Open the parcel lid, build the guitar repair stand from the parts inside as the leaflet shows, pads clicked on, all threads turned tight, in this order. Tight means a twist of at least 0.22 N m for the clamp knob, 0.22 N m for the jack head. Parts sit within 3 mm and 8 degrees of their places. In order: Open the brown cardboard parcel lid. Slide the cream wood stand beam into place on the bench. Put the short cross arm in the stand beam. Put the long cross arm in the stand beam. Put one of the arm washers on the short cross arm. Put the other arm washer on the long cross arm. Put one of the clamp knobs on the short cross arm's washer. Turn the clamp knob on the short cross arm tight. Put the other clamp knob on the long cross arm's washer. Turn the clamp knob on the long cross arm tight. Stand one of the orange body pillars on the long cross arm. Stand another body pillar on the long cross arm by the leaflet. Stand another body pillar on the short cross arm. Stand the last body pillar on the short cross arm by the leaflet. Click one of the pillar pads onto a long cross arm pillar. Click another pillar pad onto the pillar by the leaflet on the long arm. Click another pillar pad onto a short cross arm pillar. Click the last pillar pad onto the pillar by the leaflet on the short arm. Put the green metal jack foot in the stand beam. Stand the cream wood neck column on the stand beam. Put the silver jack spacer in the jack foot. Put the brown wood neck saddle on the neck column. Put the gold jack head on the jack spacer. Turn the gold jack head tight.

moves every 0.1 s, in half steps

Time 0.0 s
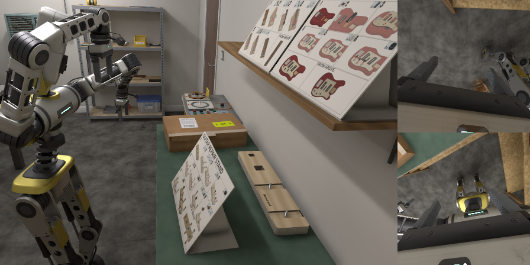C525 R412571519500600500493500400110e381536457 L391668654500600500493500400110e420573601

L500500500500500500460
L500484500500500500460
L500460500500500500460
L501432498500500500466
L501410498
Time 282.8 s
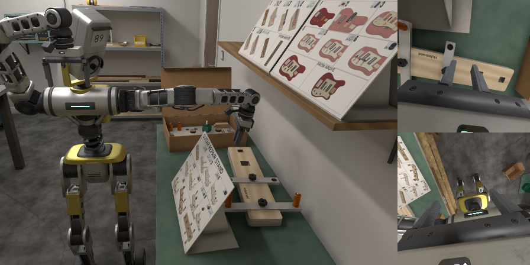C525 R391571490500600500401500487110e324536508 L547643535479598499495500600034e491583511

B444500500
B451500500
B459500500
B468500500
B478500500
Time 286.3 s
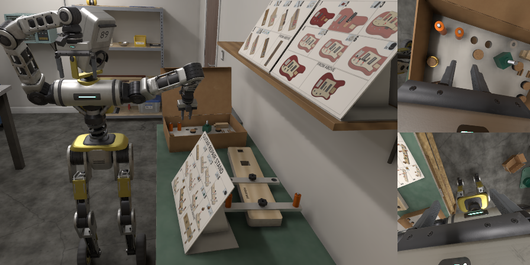C525 R387571518500600500401500487110e320536536 L486664650495596529597498523034e497575571

L453518576502536504500
L455516572501536502500
L464514559503530501500
L476510543503522501500
L487504523
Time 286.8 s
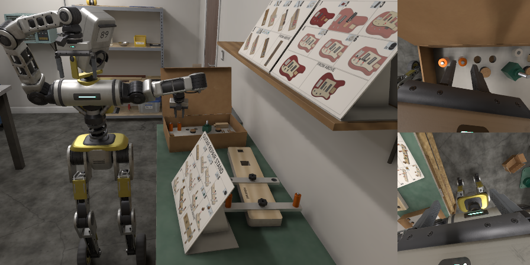C525 R387571518500600500401500487110e320536536 L476668666501595531600500497034e502589586

L495500507500504500500
L500500500
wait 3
L499500498
hold
L499500498
hold
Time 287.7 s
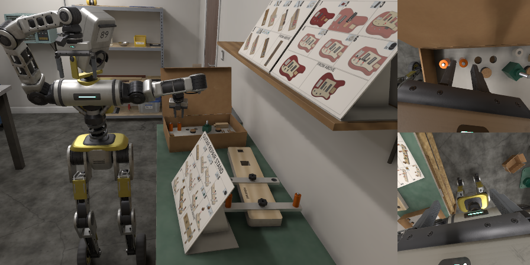C525 R387571518500600500401500487110e320536536 L475668666501595531600500496034e502591587

hold
hold
L503528501
L505554502
L505564502
L503558501
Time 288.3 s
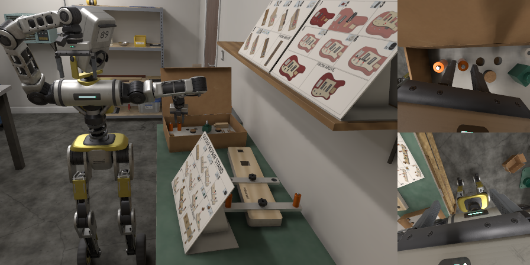C525 R387571518500600500401500487110e320536536 L476679666501595531600500496034e503595590

L500546500
L500530500
L500516500
hold
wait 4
L500498500
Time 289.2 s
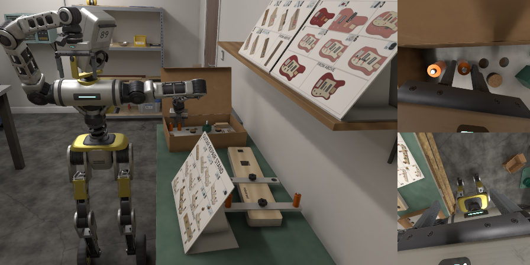C525 R387571518500600500401500487110e320536536 L476685666501595531600500496034e503598592

hold
hold
hold
L501500502500500500466
hold
L500500500
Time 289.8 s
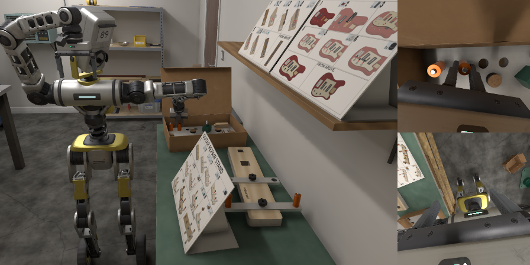C525 R387571518500600500401500487110e320536536 L476684666501595531600500496024e503598592

hold
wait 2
L500476500
L499448498
L503422496
L511408494501502502500e495456466
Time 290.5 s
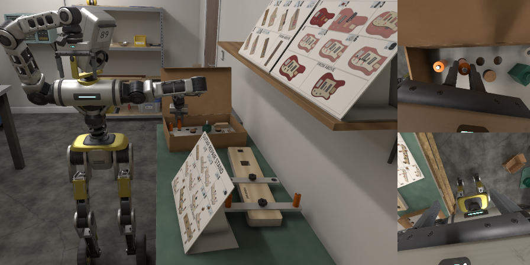C525 R387571518500600500401500487110e320536536 L476675666502595531600500496024e503593589

L530412484501510502500e493454454
L552426474500518500500e488446449
L570448462500526500500
L584462457500530500500
L591470453500532500500
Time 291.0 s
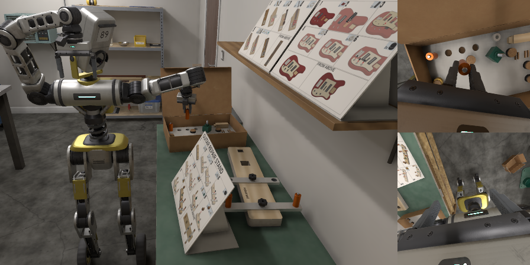C525 R387571518500600500401500487110e320536536 L492657658507595530598500478024e499579575

L592472452500532500500
L590474451500532500500
L590472451500532500500
L590472451499532498500
L590474451497532499500
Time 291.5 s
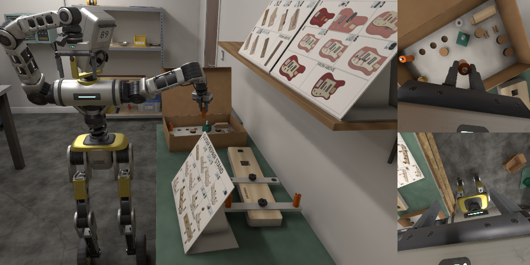C525 R387571518500600500401500487110e320536536 L516649645515595527587501450024e495572564

L589474454498530501500
L584474457500528500500
L567480464499524498500
L546484472499518498500
L525492487
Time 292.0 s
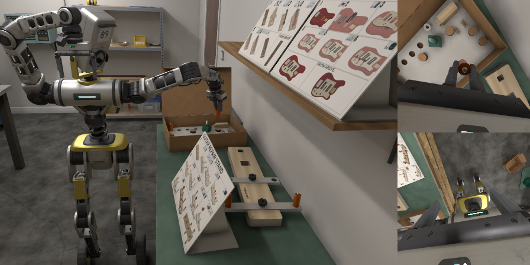C525 R387571518500600500401500487110e320536536 L536643635521595522572500431024e494572561

L509498495500504500500
L500500500
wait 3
L498500501
hold
hold
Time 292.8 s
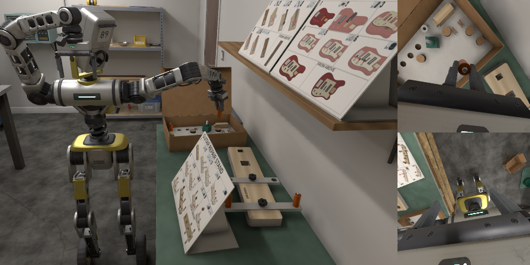C525 R387571518500600500401500487110e320536536 L537643635521595522571500430024e494572561

L500500500
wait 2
B503500500
B511500500
B522500500
B534500500
B544500501
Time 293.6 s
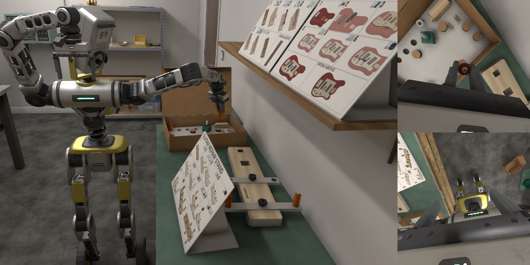C525 R388571510500600500401500487110e321536527 L538643626521595522571500430024e495572552

B552500501
B558500501
B563500501
B565500501
B565500500
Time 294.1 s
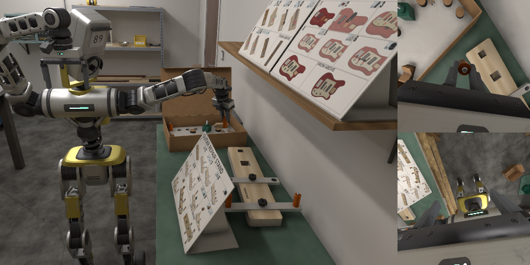C525 R393571478500600500401500487110e325536495 L542643595521595522571500430024e499572521

B563500500
B560500501
B554500501
B545500501
B535500500
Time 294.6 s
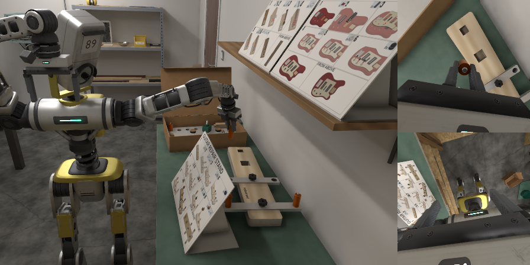C525 R397571447500600500401500486110e330536465 L546643564521595522571501430024e503572490

B525500500
B514500500
hold
hold
hold
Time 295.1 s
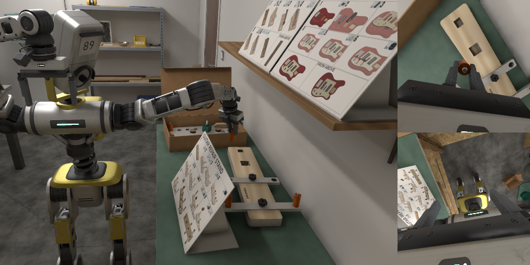C525 R398571440500600500401500486110e331536458 L547643558521595522571500430024e504572483

hold
hold
hold
hold
L517510486500508500500
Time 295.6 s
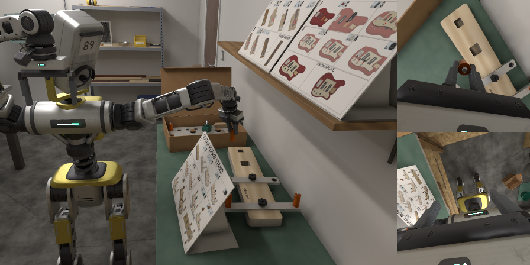C525 R398571440500600500401500486110e331536458 L547643558521595522571500430024e504572484

L536520469500516500500
L553530456500524500500
L563536448500530500500
L569538443500532500500
L571538442499534498500
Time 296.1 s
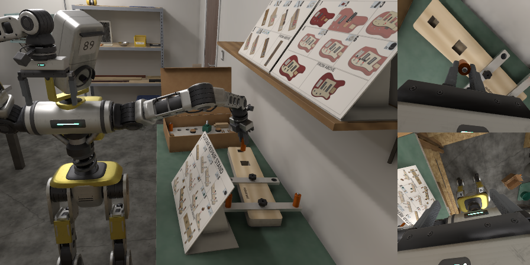C525 R398571440500600500401500486110e331536458 L562652546525595517554501416024e506575483

L573540441499534498500
L573540441499532498500
L570540440499532498500e516528521
L570540440499534498500e516532525
L569538443500532500500e518542529
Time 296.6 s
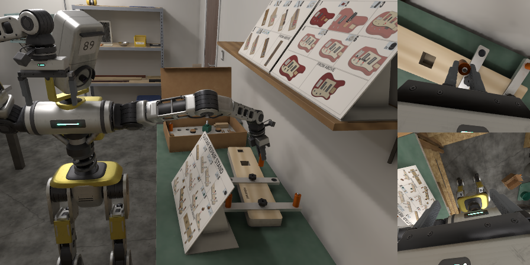C525 R398571440500600500401500486110e331536458 L582663530530595507525500403024e510583488

L562536446500530500500
L552528456499524498500
L538520469499518498500
L518510483
hold
